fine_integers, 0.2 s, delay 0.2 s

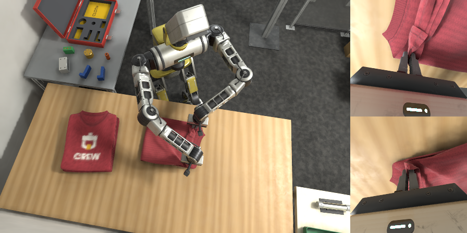R 576 -192 817, -3 -5 -100, -59 -81 6, 5. L 402 -65 816, -4 -6 -100, -59 -81 7, 7. Base. Camera 745 -376 2104, -33 17 -93, 44 90 1
57611,-19206,81721,29302,-9518,-254,511,40230,-6459,81612,29250,-9504,-303,691,0,0,0

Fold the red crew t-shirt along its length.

57693,-19039,81248,29438,-9571,-191,435,40302,-6316,81242,29412,-9560,-235,771,1,1,3
